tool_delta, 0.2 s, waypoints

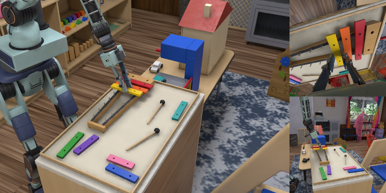R -84 810 1222, 36 92 -18, 46 0 89, 27. Camera 888, 0 58 81, 100 0 0

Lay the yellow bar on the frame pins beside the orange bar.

R502500505500500500491
